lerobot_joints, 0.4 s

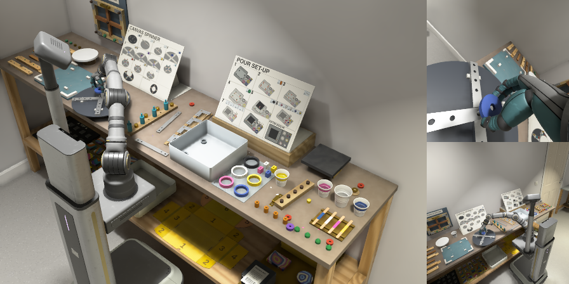R joints -38 37 22 58 10 57 -41, 360 488 956, 0 0 -100, 0 100 0, 41, tips 13 10 105, 21 64 106, 5 64 105. Torso joints 417. Base. Camera -857 -1345 2248, 59 52 -61, 66 -75 -1
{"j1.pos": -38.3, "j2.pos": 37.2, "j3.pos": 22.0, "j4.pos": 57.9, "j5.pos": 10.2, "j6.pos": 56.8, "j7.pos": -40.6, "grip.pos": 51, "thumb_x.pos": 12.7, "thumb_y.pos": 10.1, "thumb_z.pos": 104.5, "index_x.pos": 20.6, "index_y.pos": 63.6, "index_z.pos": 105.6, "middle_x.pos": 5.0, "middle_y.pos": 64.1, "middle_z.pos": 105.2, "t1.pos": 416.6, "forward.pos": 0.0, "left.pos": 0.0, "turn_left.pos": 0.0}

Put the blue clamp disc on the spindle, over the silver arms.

{"j1.pos": -37.7, "j2.pos": 36.8, "j3.pos": 22.2, "j4.pos": 59.6, "j5.pos": 10.4, "j6.pos": 55.8, "j7.pos": -41.2, "grip.pos": 32, "thumb_x.pos": 12.9, "thumb_y.pos": 21.3, "thumb_z.pos": 103.5, "index_x.pos": 20.1, "index_y.pos": 58.5, "index_z.pos": 105.0, "middle_x.pos": 4.9, "middle_y.pos": 57.8, "middle_z.pos": 103.8, "t1.pos": 416.6, "forward.pos": 0.0, "left.pos": 0.0, "turn_left.pos": 0.0}
